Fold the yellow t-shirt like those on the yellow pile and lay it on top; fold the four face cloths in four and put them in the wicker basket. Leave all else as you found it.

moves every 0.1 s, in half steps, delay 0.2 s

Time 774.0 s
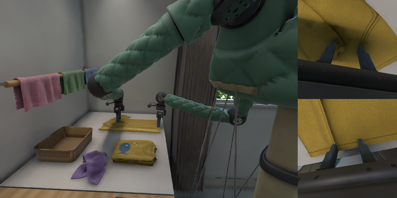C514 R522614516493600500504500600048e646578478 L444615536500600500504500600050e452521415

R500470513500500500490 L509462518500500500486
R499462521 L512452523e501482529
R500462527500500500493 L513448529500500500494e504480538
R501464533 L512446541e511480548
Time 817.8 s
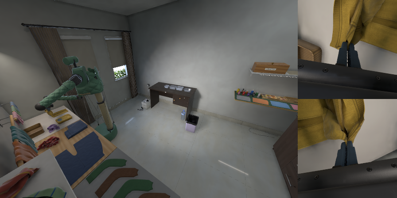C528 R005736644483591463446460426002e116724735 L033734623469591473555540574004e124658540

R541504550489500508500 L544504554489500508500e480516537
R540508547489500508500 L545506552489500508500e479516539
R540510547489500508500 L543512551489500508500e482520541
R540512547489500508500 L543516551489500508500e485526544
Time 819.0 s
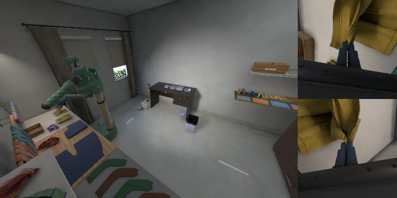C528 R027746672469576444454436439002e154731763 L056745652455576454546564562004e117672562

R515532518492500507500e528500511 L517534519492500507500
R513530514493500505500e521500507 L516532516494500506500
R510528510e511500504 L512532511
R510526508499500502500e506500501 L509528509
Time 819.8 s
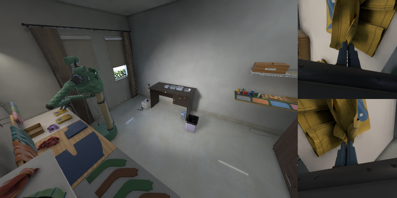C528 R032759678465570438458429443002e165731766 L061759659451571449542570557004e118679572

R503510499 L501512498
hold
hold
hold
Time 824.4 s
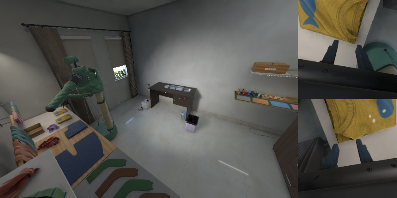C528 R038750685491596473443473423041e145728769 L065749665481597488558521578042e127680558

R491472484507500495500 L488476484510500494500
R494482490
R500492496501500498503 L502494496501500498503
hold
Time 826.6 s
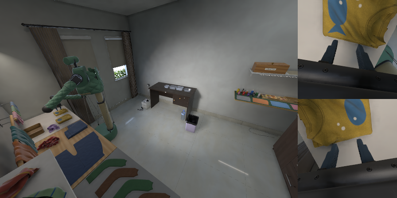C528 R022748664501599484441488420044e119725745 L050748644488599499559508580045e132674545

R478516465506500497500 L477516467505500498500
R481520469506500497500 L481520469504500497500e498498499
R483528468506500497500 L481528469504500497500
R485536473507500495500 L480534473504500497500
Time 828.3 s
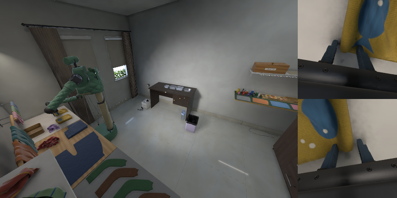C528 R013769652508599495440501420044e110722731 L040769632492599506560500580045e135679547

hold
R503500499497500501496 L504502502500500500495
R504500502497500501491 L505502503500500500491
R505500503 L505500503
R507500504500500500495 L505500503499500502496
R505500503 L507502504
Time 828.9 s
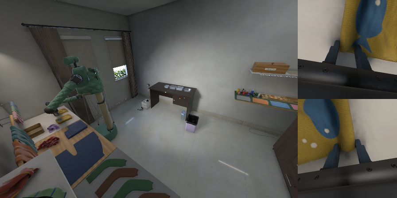C528 R014769652508599494440500420036e110722732 L040769632492599506560500580036e135679547

R504500505499500502496 L507502504500500500495
R506500506 L507502504
R506500506500500500496 L507502504500500500496
R506500506 L507502504
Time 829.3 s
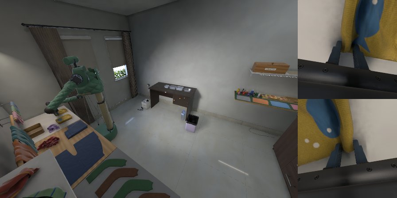C528 R014769653508599494440500420028e111722733 L041769633492599507560500580028e135679547

R506500506500500500495 L505502503499500502496
L507502504
R506500506500500500496 L507502504498500499495
R506500506 L507502504
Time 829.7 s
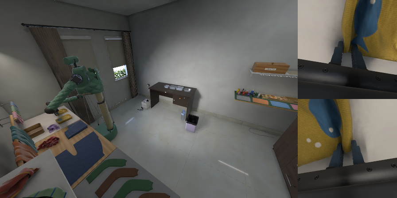C528 R015769653509599494440500420020e111722733 L042769633491599506560500580021e135680547

R506502506500500500495 L507502504500500500495
R506500506 L507502504
R506500506499500502494 L507502504500500500493
R504500505500500500494 L507502504500500500493
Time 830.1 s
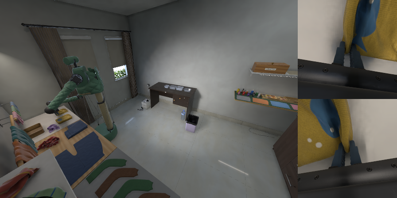C528 R016769654509599494441500420012e112723734 L042769634491599506560500580013e135680547

R503500506
R503500504502500501500
hold
hold
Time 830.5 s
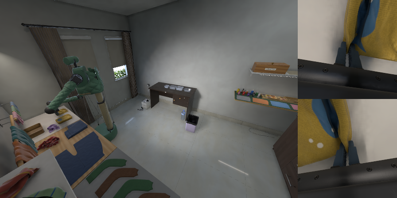C528 R016769654509599494441500420007e112723735 L042769635491599506560500580008e135680547

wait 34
R503490504499500502500 L505492503
R503478506 L506480506498500499500e489490503
R505470507496500503500 L506470506497498501500e487486500
R505466507496500503500 L506466506
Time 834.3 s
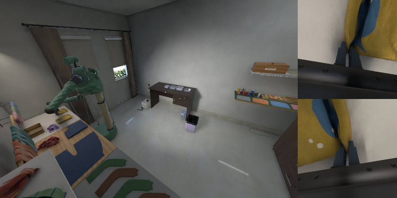C528 R016768655508599493441499419007e113723736 L043768635491599506560500580008e135679547

R508464507496500503500 L509464505497500501500
R507458504495500504500 L508458507
R509458505495500504500 L506458506496500503500
R508458507496500503500e499498497 L507458508
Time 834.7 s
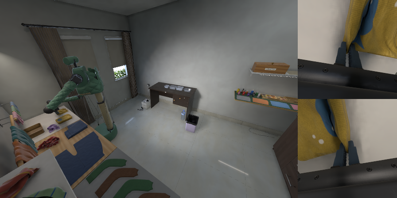C528 R017763656506599491441497419007e113723738 L044763636491599505559502580008e134677545

R507454508494500503500 L510456508496500503500
R509454509493500505500 L510454508496500503500
R510452510493500505500 L510452510496500503500
R512450511492500507500 L511448513495500504500
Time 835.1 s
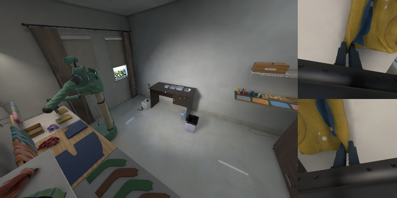C528 R018753658503599487441491420007e116724741 L045753638489599502560505580008e133674543

R514448512492502507500 L514448512495500504500
R515448515492502507500e510504508 L517448511495500504500e485480499
R516446513490500506500e509504505 L517448511494500503500
R518448512490498506500e510504508 L516446513494500503500
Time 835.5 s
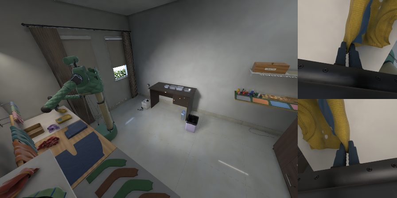C528 R020744660499598482441485421007e118725744 L047744640487599500559508580008e132671542

R517448511491500509500e507502508 L517448511495500504500
R519448508492500507500e506502506 L519448511495500504500
R524446506493500505500e504502502 L525446504
R530444503493500505500e505502498 L529442502496500503500
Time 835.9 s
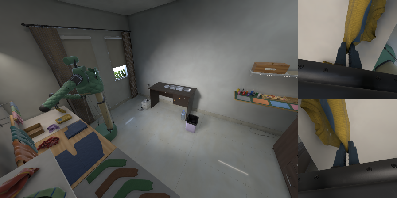C528 R023733663493596474442475422007e122726747 L050733643483599496559513580008e129666541

R536444497493500505500e507502495 L536446497496500503500
R543444492493500505500e509504491 L544446494496500503500
R546448486493500505500e510506490 L548450487496500503500
R548456483495500504500e514506487 L548456483496500503500
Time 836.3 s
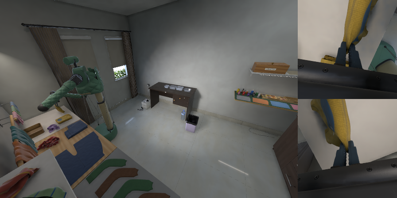C528 R028723663491595470443470423007e124727748 L055723643482598493559516579008e129663539

R547466480496500503500 L546466479
R545476477496500503500 L544476478497500501500
R545482472 L547482473
R548484471e496500500 L550484471
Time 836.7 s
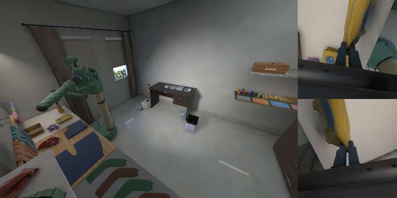C528 R037714661488593466444465425007e128728747 L064714640480598491559519579008e132660533

R551484469e485494515 L551486469
R550486471e478490524 L550488471
R533490482e481492515 L533490482
Re486496504 L515496494
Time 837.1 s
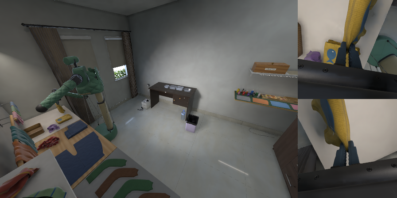C528 R047711655487593466444464425007e130729748 L074711635480597491559520579008e138659527

R503498499
hold
hold
hold
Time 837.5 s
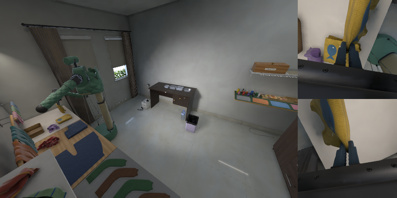C528 R051710652487593466444464425007e128728751 L078711632480598491559520579008e141658524

R504496502
R503496504 L504496502
hold
hold
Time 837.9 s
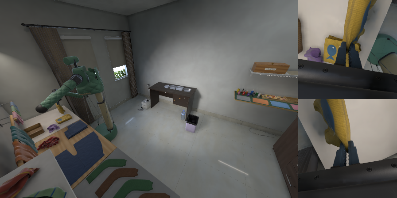C528 R051710652487593465444464425007e128728751 L078711632480598491559519579008e141658524

R502498501
hold
hold
hold
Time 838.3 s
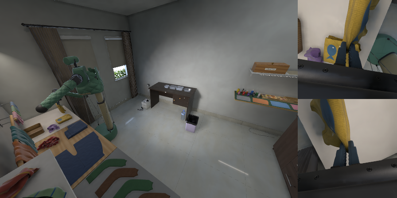C528 R051710652487593465444464425007e128728751 L078711632480598491559519579008e141658524

hold
hold
hold
hold
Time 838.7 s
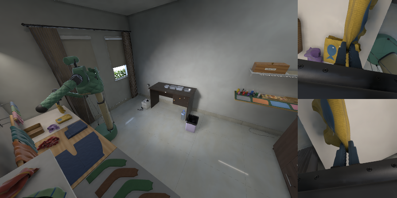C528 R051710652487593465444464425007e128728751 L078711632480598491559519579008e141658524

hold
hold
hold
hold
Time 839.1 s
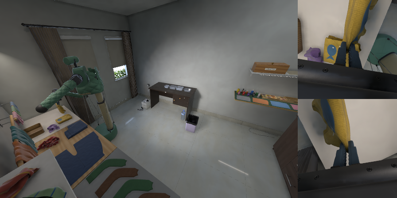C528 R051710652487593465444464425007e128728751 L078711632480598491559519579008e141658524

hold
hold
R502486501e481494501 L502486501
R502474501e467488507 L502474501
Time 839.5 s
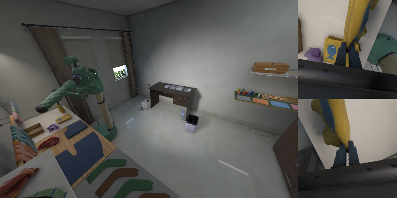C528 R051710652487593465444464425007e128728751 L078711632480598491559519579008e141658524

R502466501e458484511 L502466501
R502468501e460484510 L502468501
R502478501e472488505 L502478501
hold
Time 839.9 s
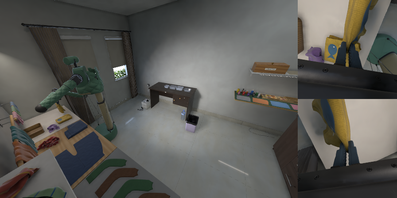C528 R051706652487593465444464425007e122725754 L078706632480598491559520579008e140656523

hold
hold
hold
hold
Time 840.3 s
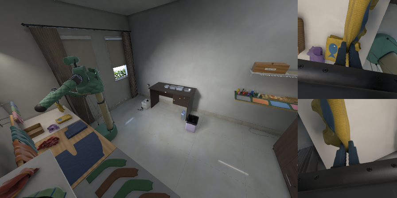C528 R051704652487593465444464425007e121725754 L078704632480598491559519579008e140655523

hold
hold
B498502500
B491509500
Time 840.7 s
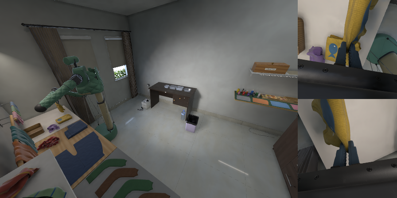C528 R051704652487593465444464425007e121725754 L078704632480598491559519579008e140655523

R504496500 B481518500
L511494497 B471528500
B464535500
B457542500
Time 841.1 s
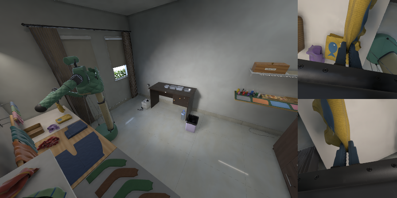C528 R054705651488593465444465425007e126725752 L081705631481598490559519579008e145655521

B454545500
B453546501
B455543501
B459539500
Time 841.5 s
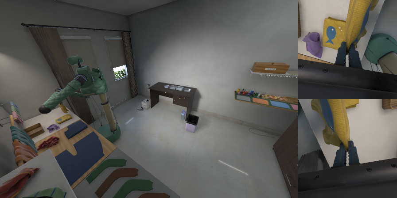C528 R078704642487593465445464425007e147725744 L105704622480598491558520579008e167655512

B466533500
B474526500
B484516501
hold
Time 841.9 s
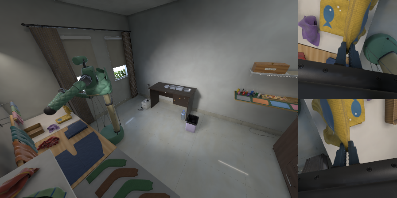C528 R100704633487593466445464425007e169724735 L127704613480598491559520579008e188655505

hold
hold
hold
hold
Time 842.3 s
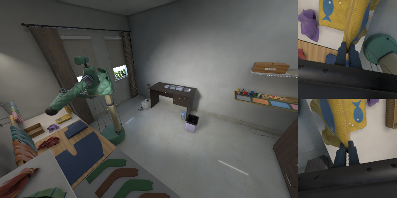C528 R104705631487593466445464425007e174724733 L131705611480598491558519579008e193655503

hold
hold
hold
hold
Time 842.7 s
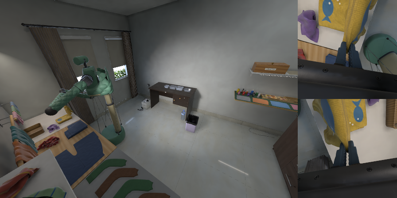C528 R104704631487593465445464425007e174725733 L131704611480598491558520579008e194655502

hold
hold
hold
hold
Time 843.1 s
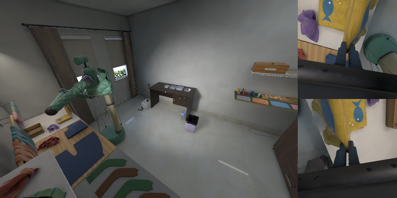C528 R104704631487593465445464425007e174725733 L131704611480598491558519579008e194655502

hold
hold
hold
hold
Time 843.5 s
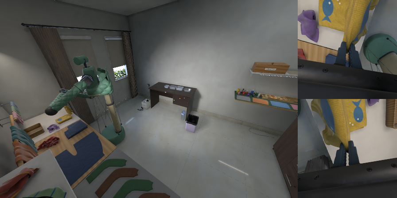C528 R105704631487593465445464425007e174725733 L131704611480598491558520579008e194655502

hold
hold
hold
hold
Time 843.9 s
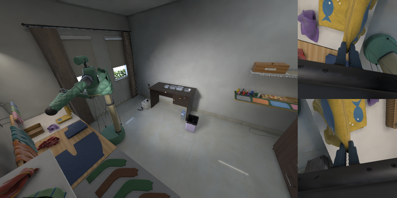C528 R104704631487593465445464425007e174725733 L131704611480598491558519579008e194655502

hold
hold
R500504500501500498500e485494503 L501504498
R497512496e477488513 L497512496501500498500
